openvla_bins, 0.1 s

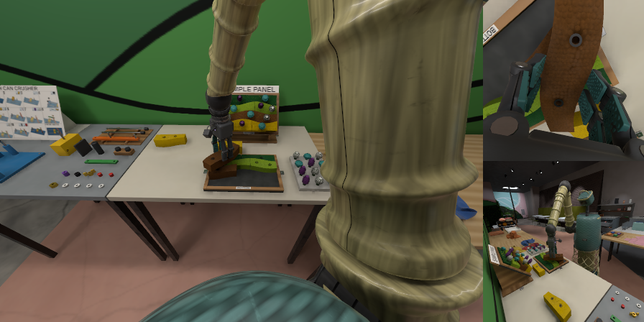R -79 -39 686, -1 75 66, -62 -52 59, 56. Base. Head -28 41. Camera 535, 0 -76 -66

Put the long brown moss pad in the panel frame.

148 131 124 127 155 152 102 128 128 128 128 128
